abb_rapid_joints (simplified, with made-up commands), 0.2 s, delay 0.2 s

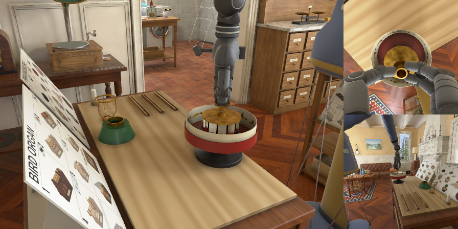R joints 117 10 -120 106 -59 19 -56, 690 72 189, 0 0 -100, -49 -87 0, 17, tips 0 -21 158, 15 17 160, -15 19 160. Torso joints 738. Camera 1068 731 493, -30 -86 -42, -94 33 0
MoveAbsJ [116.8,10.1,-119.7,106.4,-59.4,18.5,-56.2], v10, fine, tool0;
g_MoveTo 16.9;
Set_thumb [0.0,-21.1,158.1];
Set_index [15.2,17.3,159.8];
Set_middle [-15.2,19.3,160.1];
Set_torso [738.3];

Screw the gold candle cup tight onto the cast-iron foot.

MoveAbsJ [113.5,11.8,-115.0,106.3,-64.8,16.1,-10.5], v100, fine, tool0;
g_MoveTo 2.1;
Set_thumb [0.0,-15.3,155.3];
Set_index [15.2,12.6,157.6];
Set_middle [-15.2,14.0,157.1];
Set_torso [737.1];
